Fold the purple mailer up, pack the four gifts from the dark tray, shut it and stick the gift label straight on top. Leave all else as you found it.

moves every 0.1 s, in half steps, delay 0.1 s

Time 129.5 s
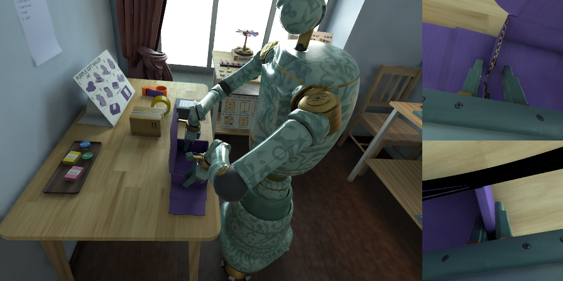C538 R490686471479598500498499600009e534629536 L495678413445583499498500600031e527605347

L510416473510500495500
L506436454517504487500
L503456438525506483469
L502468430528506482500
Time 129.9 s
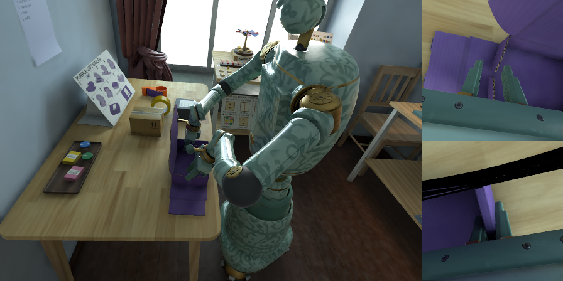C538 R490686471479598500498500600009e534629536 L496665406450586508499490600031e530596337

L499474431530506483500
L493490432530506483500
L486506432528506482500
L482522432529506480500
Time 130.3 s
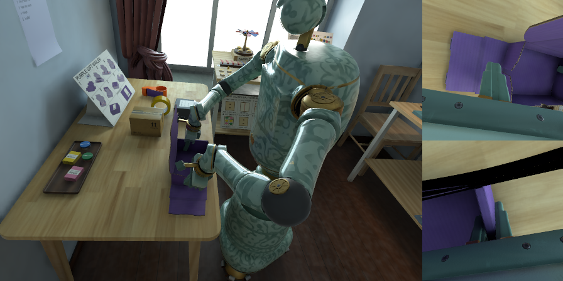C538 R490686471479598500498500600009e534629536 L495662390464588532500466594000e551583318

L477532431530506483500
L473536431528504485500e515510495
L474534436526504485500e514532500
L485520460517504492500e509530501
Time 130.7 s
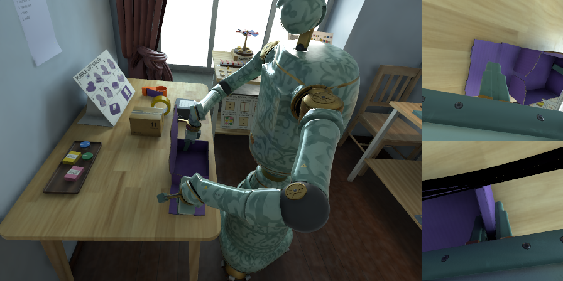C538 R490686472479598500498500600009e534629536 L490669376476583551498447585000e555585316

L497506486507502497500
R499500502
hold
hold
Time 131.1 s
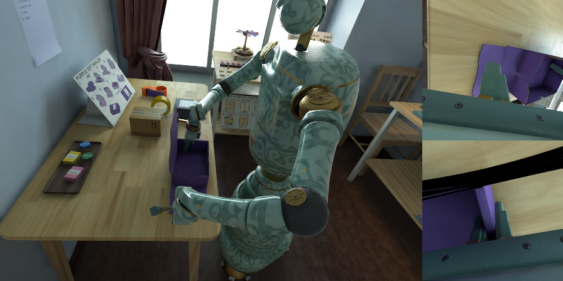C538 R490686472479598500498500600009e534629536 L490670374478581554498445583000e556587316

hold
R500500500487500501500 L502500508500502500500
R501500503473500502500 L503500514500504500500
R500500504467500500500 L503500514
R500500504468500501500 L502502511
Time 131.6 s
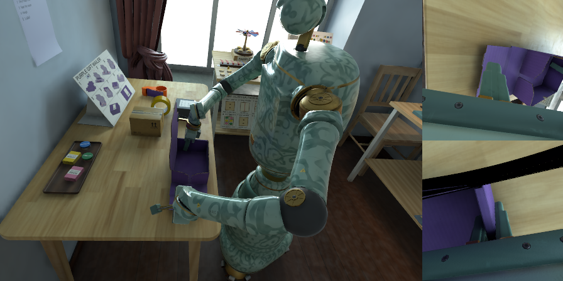C538 R490686472479597488498512599009e538629543 L490670376479581554499444583000e555587317

R499498502480500502500 L501506524
L502506539
L500494538497500501500
R500500500502500501500 L500480526494500501500
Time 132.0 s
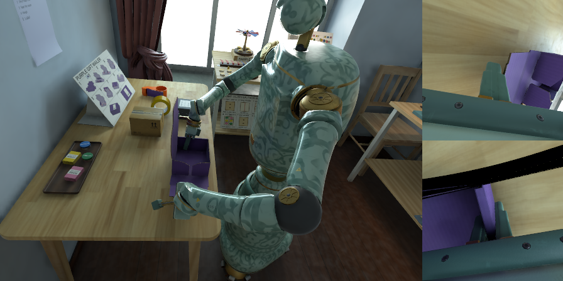C538 R490686472479595477498523597009e540628546 L490671381479582554499445583000e552587318

R502500497506500502500 L501474524500500500500
R500500496513500501500 L501474524506500499500
R499500494518500502500 L501480529507500500500
R500502496522500502500 L502490534507502500510
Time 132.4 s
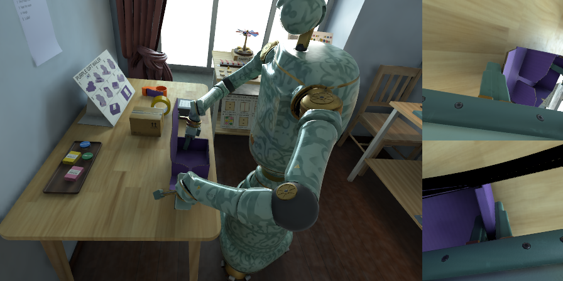C538 R490686472479596484498516599009e538629543 L490666386479581554499444583000e551586318

R500502496523500501500 L505502536509502501509
R500504496521500501500 L509508534510500499526
R500504496513500501500 L509500539504500500500
L504488545497500501536
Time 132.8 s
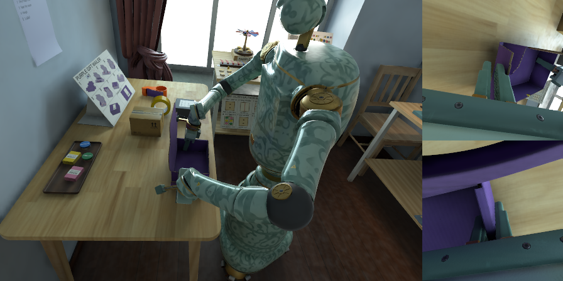C538 R490686472478598499497500600009e534630536 L491666393479578559499440580021e549588320

L502488549496500500500
L501494550498500499518e466494521
L501504550503500499500
L500512549504500500513
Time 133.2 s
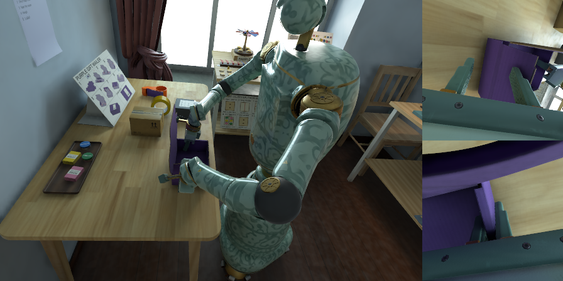C538 R490686472478598500497499600009e534629536 L491665404479579557499441581061e542587324

L500524538504500500500
L502528527503502499483
L503524528493502500500
L502514534481500500479
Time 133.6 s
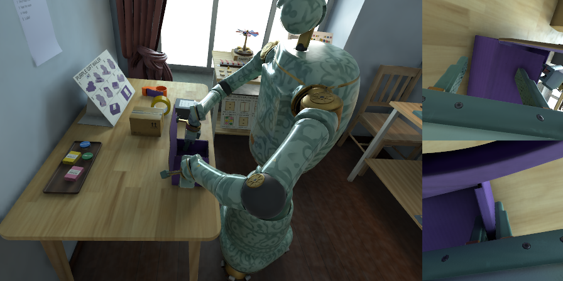C538 R490686472478598500497499600009e534629536 L491670412479578559499439579058e537591329

L501506532469500500500
L499506523465500499500
L500508514462500500500
L501512510460500500500e449486555
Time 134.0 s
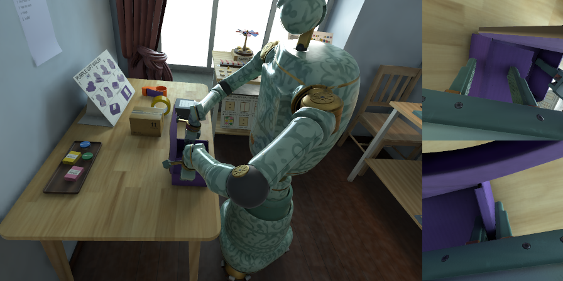C538 R490686472478598500497499600009e534629536 L491671417479587544499455589050e531591335

L500520507460500500500e448488564
L500530504461500499494
L500534500462500500500
L499534494464500501485
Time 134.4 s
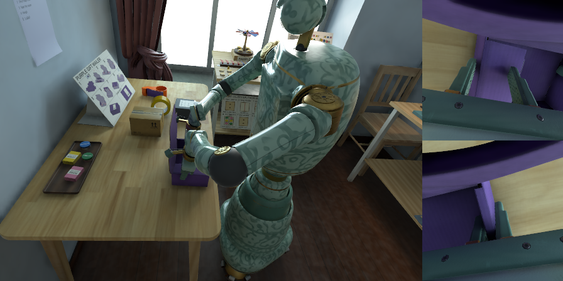C538 R490686472478598500497499600009e534630536 L491676419480597515499485599045e519589351

L500538493474500500500
L500538496488500500490
L502534494498502499492
L502528497501502498497
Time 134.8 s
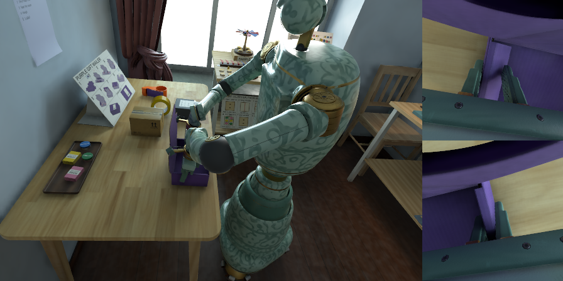C538 R490686472478598501497499600010e534630536 L491682417479598499498501600028e516592357

L500520496
L501512498501500498495
L500510496
L502510494500502500490
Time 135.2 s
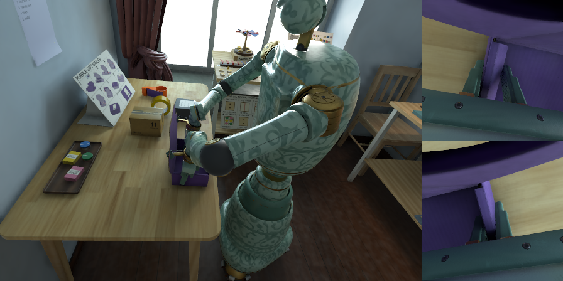C538 R490686472478597500497499600009e534630536 L491684417479598499499500600028e516593357

L500508488
L501508487496502500490
L501506487496500500490
L500504488496500500490
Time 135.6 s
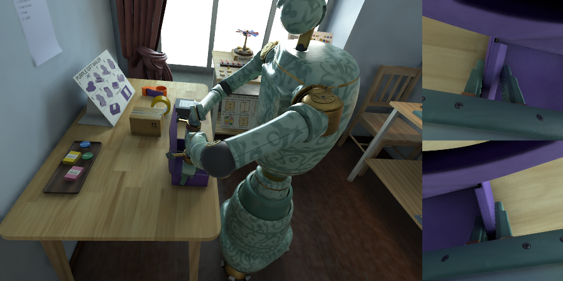C538 R490686472478597500498499600010e534630536 L491684416479598501499499600026e517593356

L500504488
L499504490496502500500
hold
L500504493496502500490
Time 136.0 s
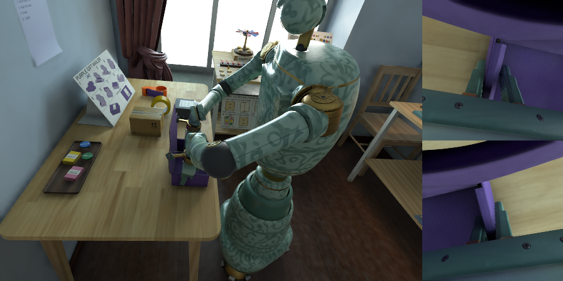C538 R490686471478597500497500600009e534630536 L491684415479598501498498600023e517593355

hold
hold
hold
L500504493
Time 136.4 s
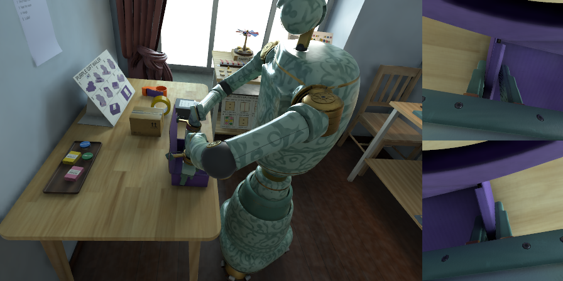C538 R490686471478597500497500600009e534630536 L491684415479598501499498600021e517593355

L499502490
L500500486
L501498484496502500490
L500496486496500500491
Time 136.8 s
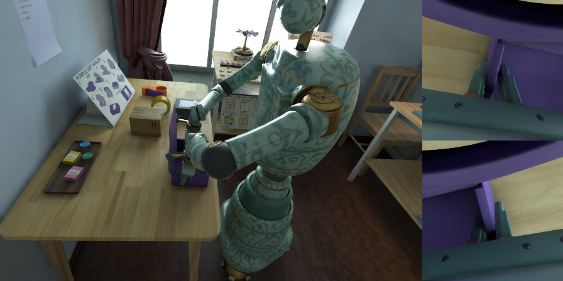C538 R490686471478597500497500600009e534630536 L491684415479598502499498600019e518593354

L499496490496500500492
L500498493497502501493
L499502497497502501494
L500504500497500501495
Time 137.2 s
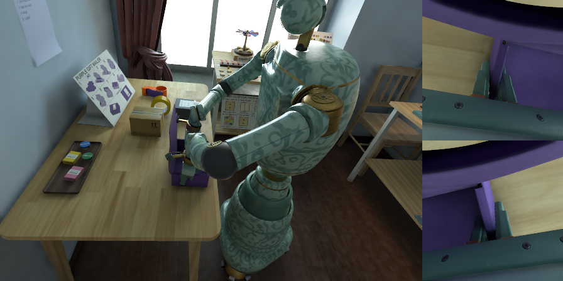C538 R490686471478597500497500600009e534630536 L491683414480598501499499600010e518592354

L500504500497500501495
L500504500499502502495
hold
hold
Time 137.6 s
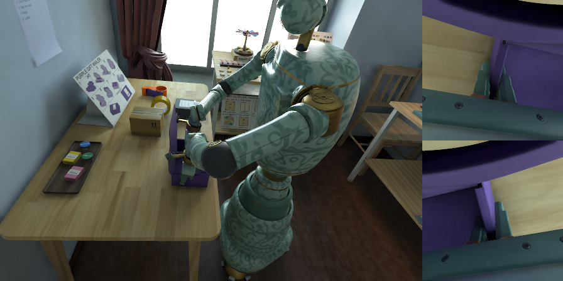C538 R490686471478597500497500600009e534630536 L491683414480598499498500600009e517592354

L500510500500502500504
L501514503
L502518501
L502520501503502499504
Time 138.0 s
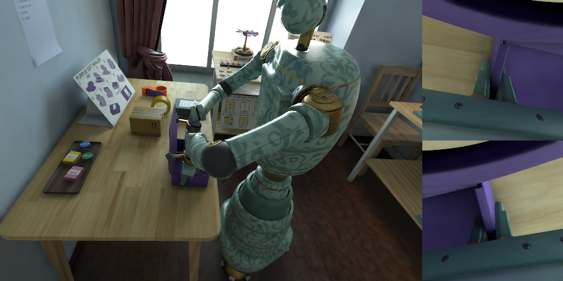C538 R490686471478597500498500600009e534630536 L491684414479598498498501600010e517593355

L502520501
L500518500
hold
hold
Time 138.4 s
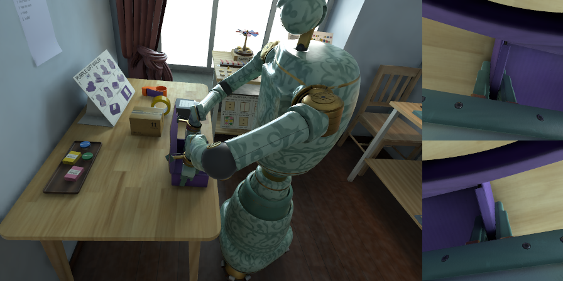C538 R490686471477597500498500600010e534630536 L491686414479598499499501600010e518594355

hold
R501496503 L503498499501500498490
R502490501 L503490499
R500488500 L501488498
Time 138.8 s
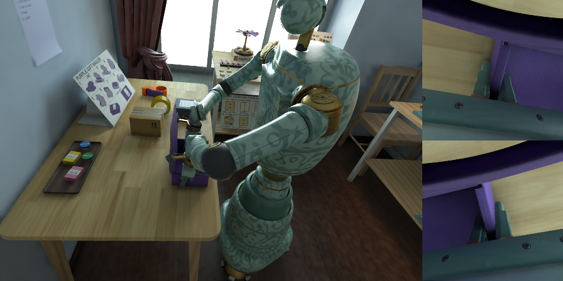C538 R490685471478598500497499600009e534630536 L491685414479598499498501600009e518594355

L501492498500502500500
hold
hold
hold
hold
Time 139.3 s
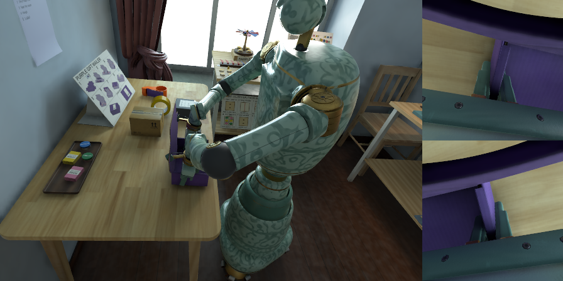C538 R490685471478598500498500600009e534629536 L491684414479598499499501600009e517593355

B501499502
B502497510
B504494520
B507491530
B510488541
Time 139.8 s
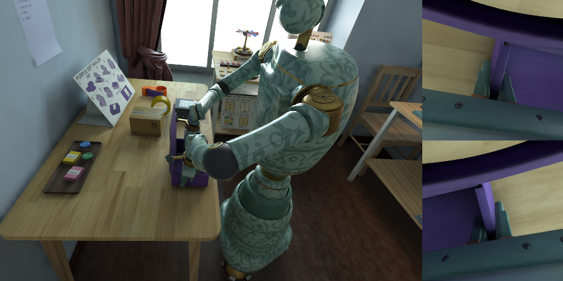C538 R488685468478598499494500600009e527629535 L491684411479598498495501600009e521593353

B512485550
B514483558
B517481565
B518479571
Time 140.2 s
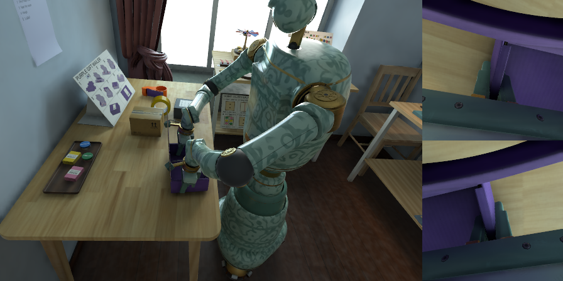C538 R480685457478598496478500598009e507629528 L492684401480598495479501598009e532593347

B519478576
B520477579
B520476580
R499500502 B520477580
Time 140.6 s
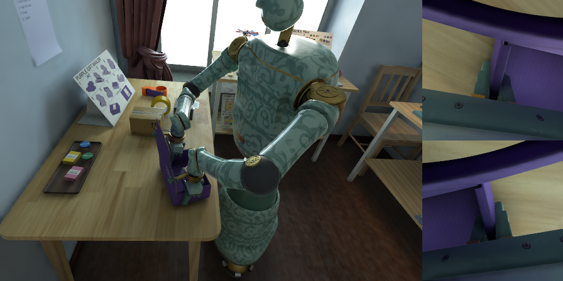C538 R472685438480598491456499590009e482629513 L497684386482598490457501590009e548593343

B520477579
B519478577
B518479572
B517481566
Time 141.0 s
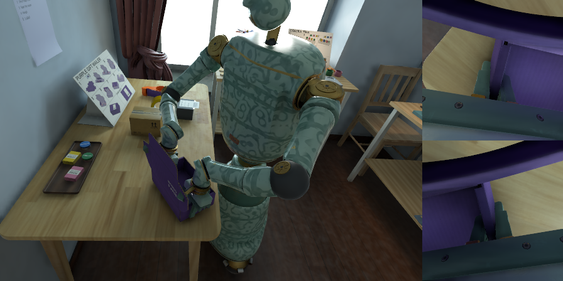C538 R469685418483598486436500577009e461629494 L505684373485598486437501578009e564593343

B515483559
B512485550
B510487541
B507490532
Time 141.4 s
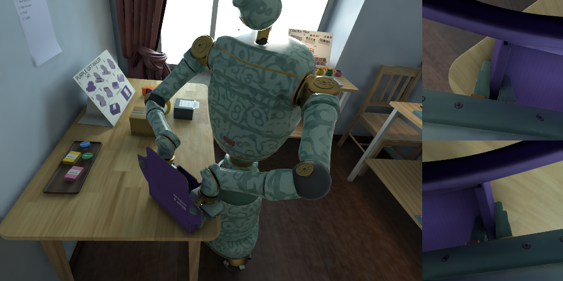C538 R469685403485598484425499566009e450629478 L512685365487598484425501566009e575593345

B505494521
B503497510
hold
hold
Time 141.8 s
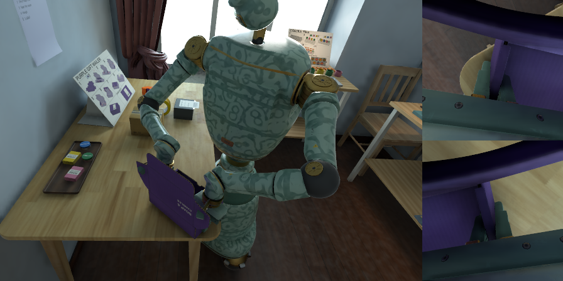C538 R470685398486598483421499561009e447629473 L515685362488598483422501562009e577593346

R488498511 L488498511500500500500 B500500500
R473498523 L473500523
R462500530 L464500531
R460502534 L460500534
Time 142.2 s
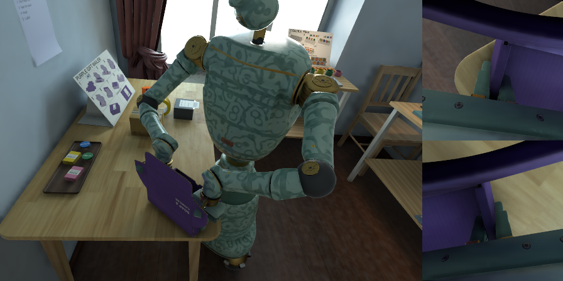C538 R467685400486598483421499561009e445629476 L512685365488598483422501562009e574594347

R470502526 L468504527
R481504514 L482504517
R491506506 L493504507
R498504503 L498504503
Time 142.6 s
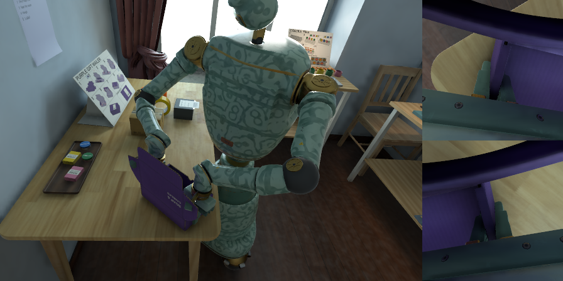C538 R460686406486598483421499561009e442627483 L505685370488598483421501562009e567596350

hold
R502500501500500500517 L502500501500500500517
hold
R500500500
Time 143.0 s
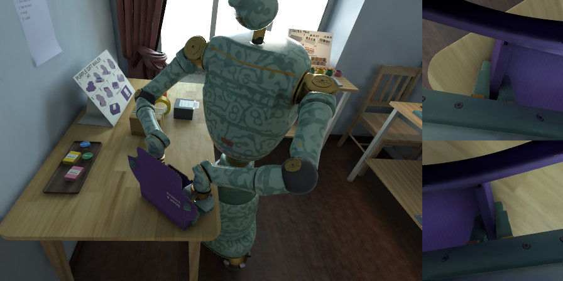C538 R460686406486598483421500561027e442627483 L505686370488598483421501562025e567596350

hold
R500492500 L502492501
R502452501 L507456507
R502410501 L511418512
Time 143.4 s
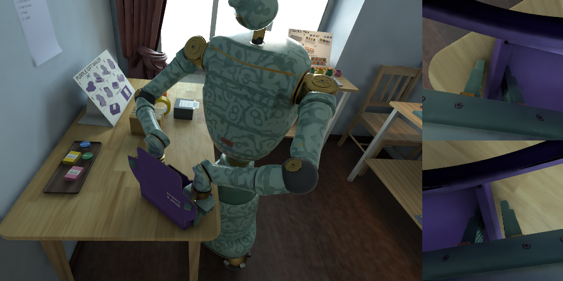C538 R460682406486598483421500561026e441626483 L506682371488598483421501562026e568594349

R496392507500502500500 L518402509503500507500e528434475
R486394515499506502540 L524410503506500513500
R467408534501514503540 L528436489509498523500
R446424551500522504540 L529464476512496529474
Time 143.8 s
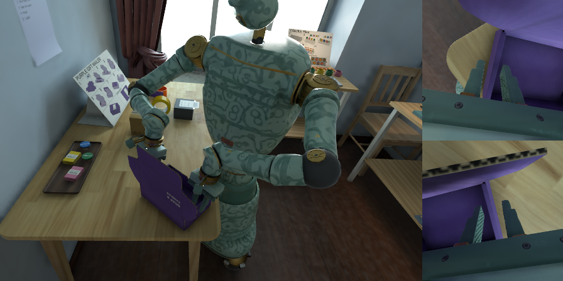C538 R458663408485597482423500564046e436619482 L509665372481597486422493562026e574584345

R430442562498528506521 L531478470513496532500
R419456565497532508500 L531480470514496535500
R410472552497536508500 L533480471514496535500
R403484533497538508500 L533480471512496534500
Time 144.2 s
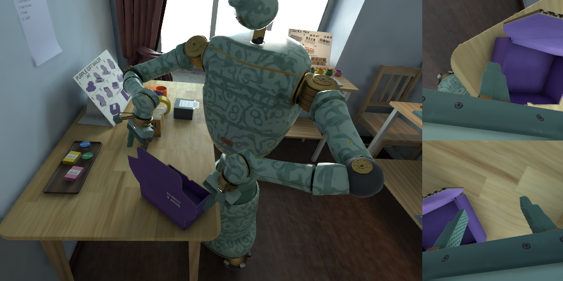C538 R440651422476596485441498581083e427605497 L517660365455589495425466557000e604586343

R397500513497538508500 L532480468512496534500
R395512498497536508500 L531480470514496535500
R397518487496536510500 L534480469514496535500
R397520483496538510500 L530480472513498532500
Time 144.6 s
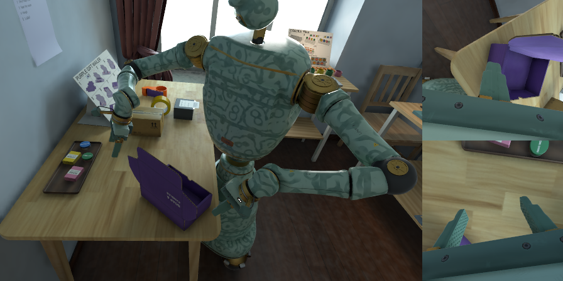C538 R417653422467594491466497594083e427604499 L524656359434575501435443550000e625586348

R396522481496538510500 L519486481507498519500
R394522480496536510500
R396526481495536511500 L500500500502500501500
R403532481495534511500
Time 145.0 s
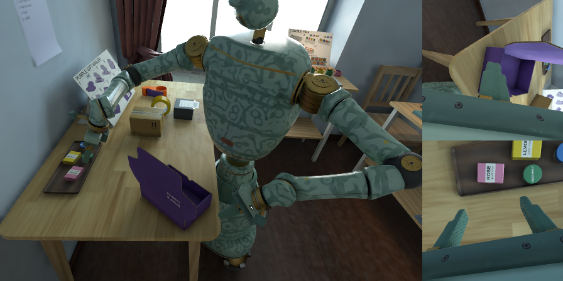C538 R395658418460592499493498600083e428607490 L526654356428570503440436548000e630585350

R429554486497526508500
R456568491497516505500
R479548496
R494518498
